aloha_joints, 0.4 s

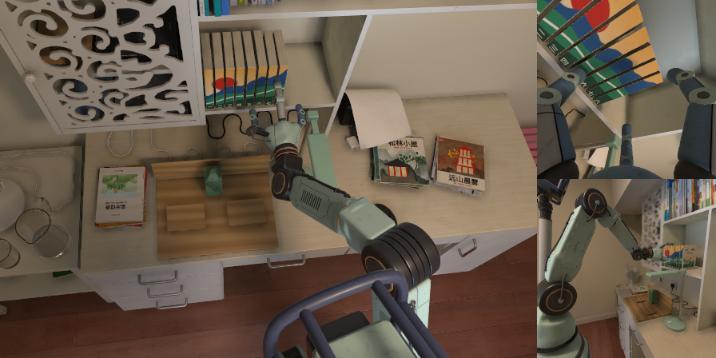R joints -11 12 112 38 -44 28, 650 16 451, 96 -25 -10, -16 -82 54, 123, tips 0 -70 147, 60 35 147, -60 35 147. Torso joints 254. Base. Camera 33 375 1457, 38 -23 -90, -37 -92 8
[-0.190, 0.208, 1.962, 0.664, -0.774, 0.496, 0.87, 0.000, -0.070, 0.147, 0.060, 0.035, 0.147, -0.060, 0.035, 0.147, 0.254, 0.000, 0.000, 0.000]

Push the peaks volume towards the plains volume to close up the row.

[-0.027, 0.138, 2.029, 0.345, -0.671, 0.455, 0.87, 0.000, -0.070, 0.147, 0.060, 0.035, 0.147, -0.060, 0.035, 0.147, 0.254, 0.000, 0.000, 0.000]
